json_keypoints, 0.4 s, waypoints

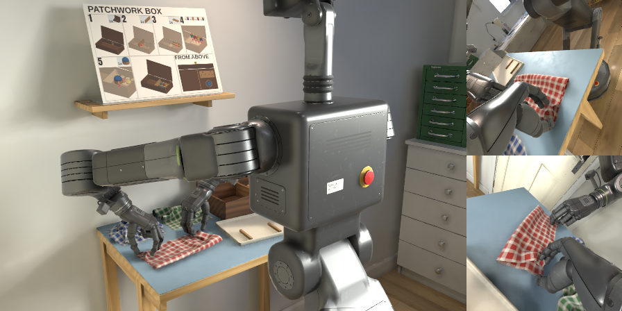R 462 53 20, 0 0 -100, -11 99 0, 30, tips 15 25 124, 24 69 126, 6 69 125, -10 40 66, -21 39 60. L 433 251 20, 0 0 -100, 54 84 0, 30, tips 15 -24 125, 24 -69 125, 6 -69 125, -10 -41 66, -21 -39 60. Base. Camera -632 683 604, 79 -56 -26, -58 -81 -2
{"right": {"points": [462.1, 53.4, 140.5, 464.3, 28.6, 20.5, 458.8, 77.8, 20.4], "thumb": [14.6, 24.8, 124.3], "index": [23.7, 69.3, 125.6], "middle": [6.5, 69.3, 125.3], "ring": [-9.7, 39.8, 65.9], "little": [-21.0, 38.7, 59.7]}, "left": {"points": [432.8, 250.4, 139.8, 446.4, 271.7, 19.9, 419.1, 229.6, 19.8], "thumb": [14.8, -24.1, 124.7], "index": [23.8, -69.1, 125.4], "middle": [6.1, -69.3, 125.5], "ring": [-9.9, -40.5, 65.6], "little": [-21.5, -39.0, 59.7]}, "base": [0.0, 0.0, 0.000]}

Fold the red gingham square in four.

{"right": {"points": [462.5, 53.2, 195.0, 464.8, 28.4, 75.0, 459.2, 77.7, 75.0], "thumb": [14.8, 24.6, 124.3], "index": [23.7, 69.5, 125.6], "middle": [6.5, 69.4, 125.2], "ring": [-9.8, 40.0, 65.7], "little": [-20.7, 38.6, 59.8]}, "left": {"points": [432.6, 251.3, 193.9, 446.3, 272.5, 74.0, 419.1, 230.5, 73.9], "thumb": [15.0, -24.0, 124.7], "index": [23.7, -68.9, 125.4], "middle": [6.1, -69.4, 125.7], "ring": [-10.0, -40.6, 65.2], "little": [-20.9, -39.1, 59.1]}, "base": [0.1, -0.2, 0.000]}
